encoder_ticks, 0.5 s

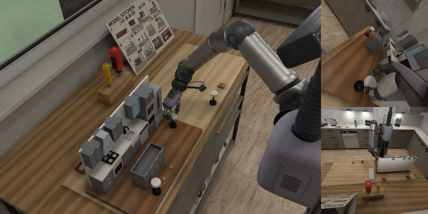R joints 125 19 -5 86 -138 49 55, 510 -200 95, -1 0 -100, 26 97 0, 27, tips 12 19 104, 20 58 105, 5 59 105, -8 34 49. Torso joints 827. Base. Camera 102 584 993, 37 -62 -69, -88 -48 -4
3470,2267,1986,3026,480,2602,2669,27,12,19,104,20,58,105,5,59,105,-8,34,49,827,0,0,2048

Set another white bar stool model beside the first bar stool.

3555,2270,1985,3134,474,2558,2677,11,13,29,102,20,53,104,5,54,104,-9,36,47,827,0,0,2048
